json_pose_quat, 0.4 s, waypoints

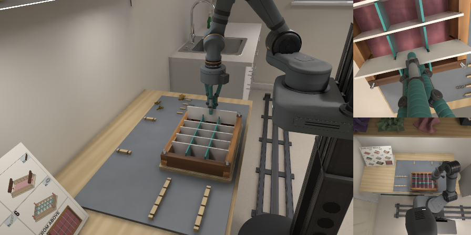R 392 -51 122, 0 0 -100, 87 50 0, 8. Base. Camera 206 933 671, 29 -82 -50, -95 -31 -3
{"arm": {"position": [0.392, -0.051, 0.122], "rotation": [0.001, -0.500, -0.866, 0.000], "gripper": 0.008}, "base": [0.000, 0.000, 0.000]}

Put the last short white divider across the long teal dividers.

{"arm": {"position": [0.392, -0.051, 0.086], "gripper": 0.000}}
